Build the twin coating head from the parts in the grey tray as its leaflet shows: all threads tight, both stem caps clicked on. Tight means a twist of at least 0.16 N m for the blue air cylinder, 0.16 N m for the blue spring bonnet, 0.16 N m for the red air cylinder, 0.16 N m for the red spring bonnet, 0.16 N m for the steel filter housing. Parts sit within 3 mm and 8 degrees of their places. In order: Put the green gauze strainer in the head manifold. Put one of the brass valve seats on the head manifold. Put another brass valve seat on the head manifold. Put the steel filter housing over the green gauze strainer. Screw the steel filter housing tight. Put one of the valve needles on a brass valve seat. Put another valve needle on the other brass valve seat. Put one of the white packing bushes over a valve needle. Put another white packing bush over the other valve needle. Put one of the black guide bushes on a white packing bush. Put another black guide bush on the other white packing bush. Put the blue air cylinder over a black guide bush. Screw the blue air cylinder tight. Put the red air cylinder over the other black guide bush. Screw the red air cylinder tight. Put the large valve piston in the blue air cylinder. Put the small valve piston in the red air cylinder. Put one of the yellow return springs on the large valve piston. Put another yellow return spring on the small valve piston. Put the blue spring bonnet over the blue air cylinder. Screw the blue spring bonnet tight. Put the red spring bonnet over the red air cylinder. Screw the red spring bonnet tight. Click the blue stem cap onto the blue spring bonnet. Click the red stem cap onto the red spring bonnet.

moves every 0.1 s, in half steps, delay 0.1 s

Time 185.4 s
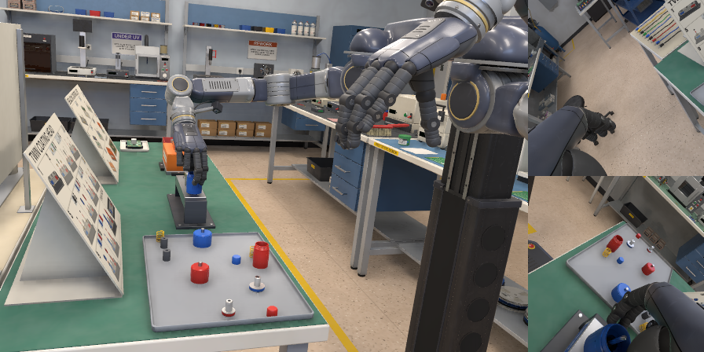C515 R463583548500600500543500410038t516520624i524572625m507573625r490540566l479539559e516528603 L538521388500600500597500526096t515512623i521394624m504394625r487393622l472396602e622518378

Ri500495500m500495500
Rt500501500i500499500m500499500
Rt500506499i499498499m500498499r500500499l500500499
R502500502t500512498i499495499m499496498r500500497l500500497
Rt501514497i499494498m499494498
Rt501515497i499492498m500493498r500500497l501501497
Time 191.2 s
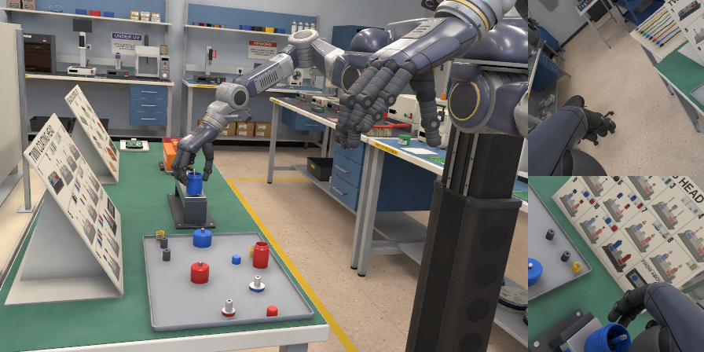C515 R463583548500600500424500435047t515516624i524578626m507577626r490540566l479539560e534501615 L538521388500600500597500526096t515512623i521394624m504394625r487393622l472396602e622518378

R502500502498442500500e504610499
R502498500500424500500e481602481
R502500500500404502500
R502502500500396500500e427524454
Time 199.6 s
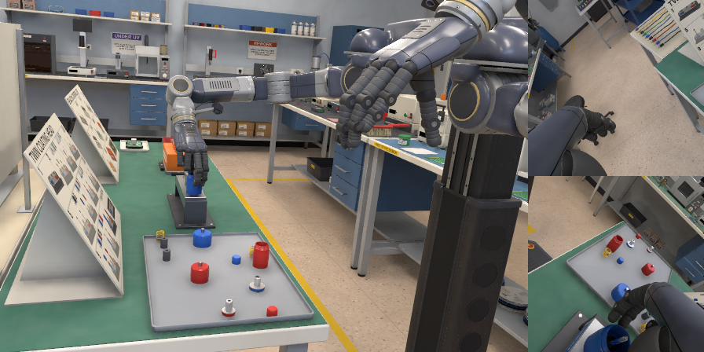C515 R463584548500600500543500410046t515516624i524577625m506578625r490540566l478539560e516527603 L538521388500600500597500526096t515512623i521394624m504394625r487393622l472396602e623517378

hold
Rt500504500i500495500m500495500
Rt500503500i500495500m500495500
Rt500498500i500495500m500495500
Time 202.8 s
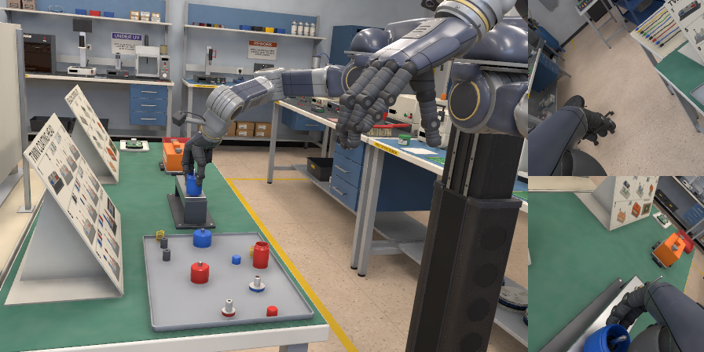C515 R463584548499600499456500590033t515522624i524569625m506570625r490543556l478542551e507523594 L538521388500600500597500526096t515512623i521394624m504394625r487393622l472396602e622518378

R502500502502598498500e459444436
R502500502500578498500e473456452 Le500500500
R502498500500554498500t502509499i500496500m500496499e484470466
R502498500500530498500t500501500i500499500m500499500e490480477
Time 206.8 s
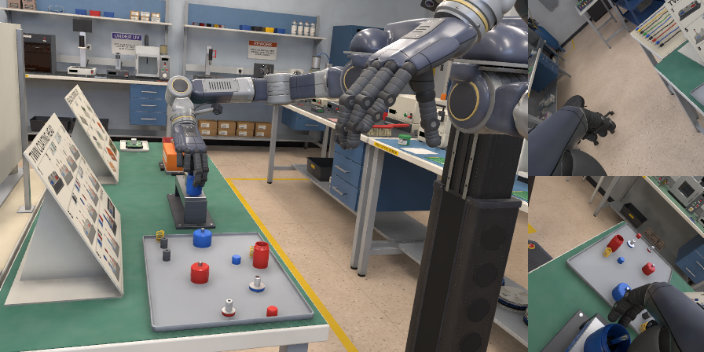C515 R463584548500600500543500410047t515516624i524578625m506578626r490540566l479539559e516527603 L538521388500600500597500526096t515512623i521394624m504394625r487393622l472396602e622518378

Rt500503500i500497500m500496500
Rt500505500i500495500m500494500
Rt500505500i500495500m500494500
Rt500504500i500495500m500494500
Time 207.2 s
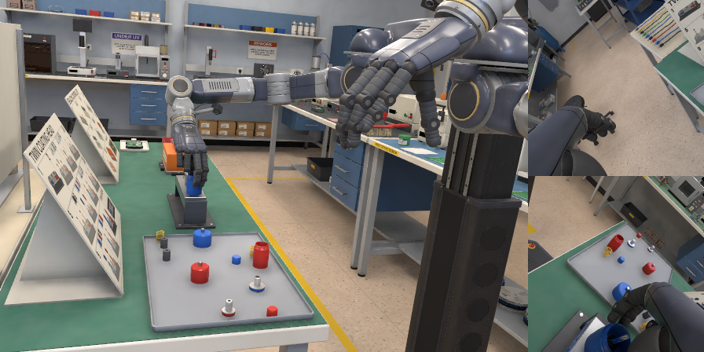C515 R463584548500600500543500410042t515518624i524575625m506574626r490540566l479539559e516527603 L538521388500600500597500526096t515512623i521394624m504394625r487393622l472396602e622518378

Rt500504500i500495500m500494500
Rt500499500i500495500m500499499
Rt500504499i499498499m500497498
Rt501514497i499495498m500493497r500500498l500501498
Rt502523494i498491497m499489496r500500497l500500497
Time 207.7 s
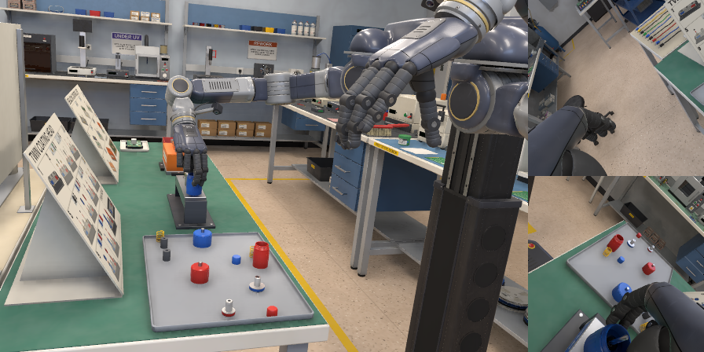C515 R463584548500600500543500410035t515521624i524571625m506570625r490540566l479539559e516527603 L538521388500600500597500526096t515512623i521394624m504394625r487393622l472396602e622518378

Rt502521495r500500497l501500497
R502498502500502500500i499490498m500489497r500500497l501501498
R502498500500520500500t502520495i499489498m500488497r500500497l501501498e512496512
R502498500500542500500t502521495r500500497l500500498
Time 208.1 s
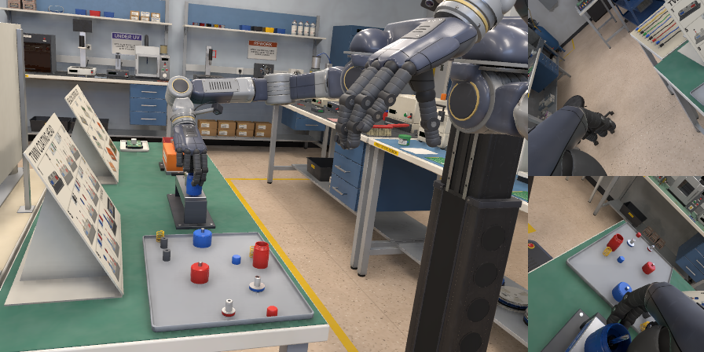C515 R463584548500600500541500409033t515523624i524570625m506570625r490540562l479540556e516527603 L538521388500600500597500526096t515512623i521394624m504394625r487393622l472396602e622518378

R502498502500568502500t502523494m499488496r500500497l500500498
R502498502500590502500i499489497l500500498e571502549
R502500502500598500500r500501497l500501498
R502498502500598500500l500501498e561472538
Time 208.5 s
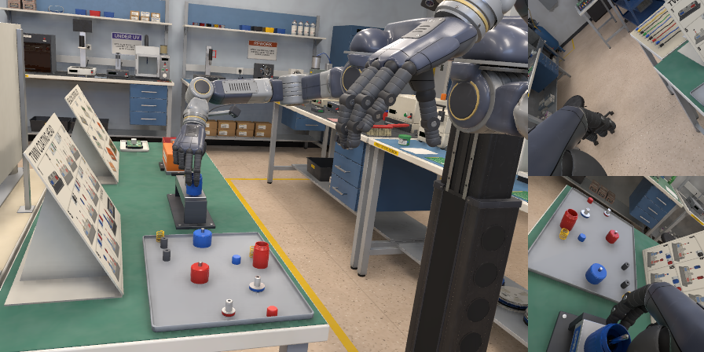C515 R463584548500600501487501401032t514523624i524570625m506569626r490540559l479540553e527528611 L538521388500600500597500526096t515512623i521394624m504394625r487393622l472396602e622518378

R502498502500586502500e542444529
R502500502500572502500t503524493r499501499l500501499
R502500502500564500500
R502500502500560500500e491430497
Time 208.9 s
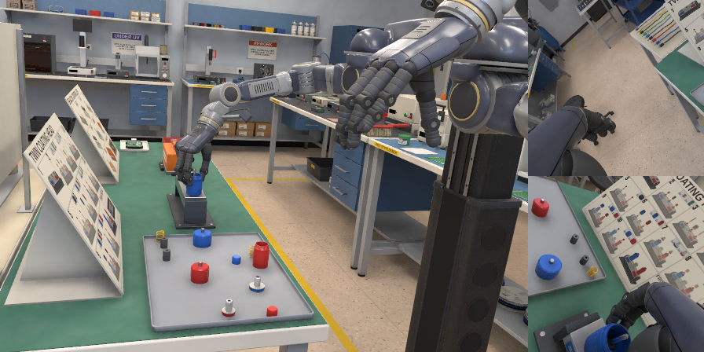C515 R463584548500600500432500426032t514523624i524570625m506569625r490541557l478541551e537519618 L538521388500600500597500526096t515512623i521394624m504394625r487393622l472396602e622518378

R502500502500558500500i498489497r500502499
R502500502500558500500
R502500502500560500500
R502500502500570500500e474536490
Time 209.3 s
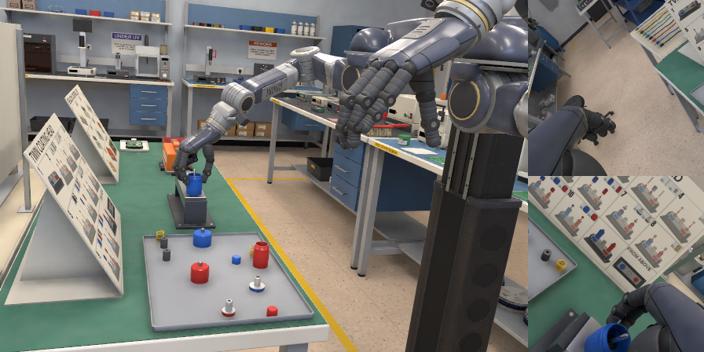C515 R463584548500600500408500462032t515523624i524570625m506569625r490543556l478542551e535509617 L538521388500600500597500526096t515512623i521394624m504394625r487393622l472396602e622518378

R502500502500582500500
R500500502500592500500e437540462
R500498502500600500500
R500498502502590500500
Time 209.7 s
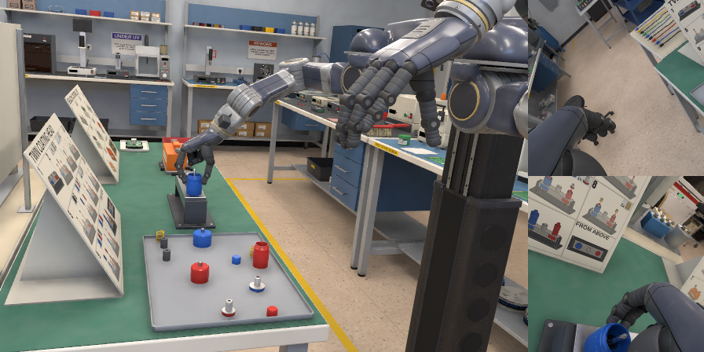C515 R463584548500600500403500523032t515523624i524570625m506569625r490543556l478542551e527517613 L538521388500600500597500526096t515512623i521394624m504394625r487393622l472396602e622518378

R500498502502570500500e441524449
R502498502500562500500
R502498502500568498500e453522449
R500500502502572498500e452516445
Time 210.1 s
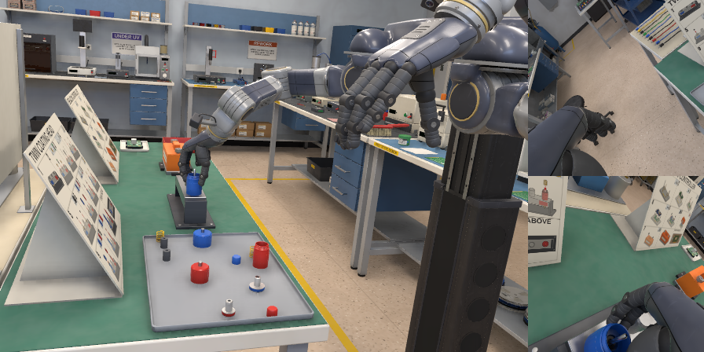C515 R463584548499600499429500570032t514523624i524570625m506569625r490543556l478542551e515524603 L538521388500600500597500526096t515512623i521394624m504394625r487393622l472396602e622518378

R502500502502568498500e454494447
R502498502500564500500e460466456
R505500503500562500500t508523494e462454454
R505500503500560498500e469456459
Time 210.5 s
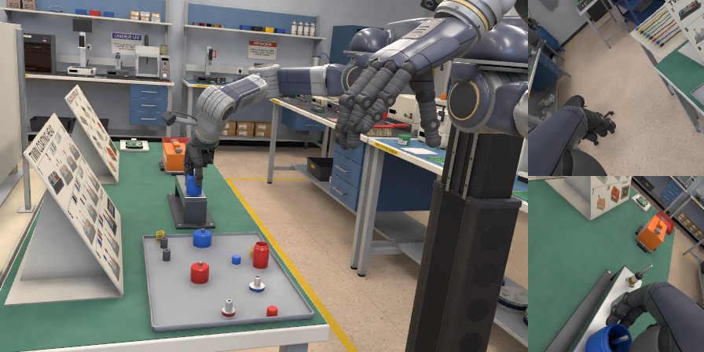C515 R462584548499600500471500596032t509523624i524569625m506570626r490543556l478542551e505522592 L537521388500600500597500526096t515512623i521394624m504394625r487393622l472396602e622518378

R505498503500558498500t511523494m500486495e475466464
R502498502500556500500e477470463
R500498502500552500500t513524494e482472467 Le496498499
R502498502500544500500e487476474
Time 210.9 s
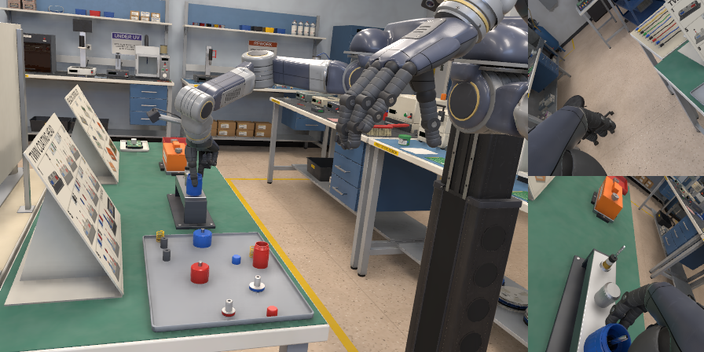C515 R463584548500600500512500599031t509523624i525569625m507569625r490543556l478542551e500514584 L538521388500600500597500526096t515512623i521394624m504394625r487393622l472396602e622518378

R498498502500538502500e490480477
R496500503500526502500t515523493i497488497m499489496
R494500503498512500500e497494492
R494498503498504500500t517523493
